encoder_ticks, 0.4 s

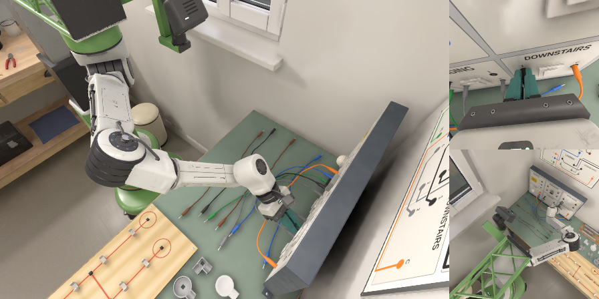R joints 34 100 -128 102 25 -49 -69, 1007 54 1005, 76 -1 -65, -1 -100 0, 10. Torso joints 472. Base. Camera 994 -226 1691, -39 43 -81, 76 65 -2
2432,3182,586,3213,2336,1494,1265,10,472,0,0,2048

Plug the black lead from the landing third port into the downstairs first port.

2435,3180,587,3216,2327,1490,1270,21,472,0,0,2048
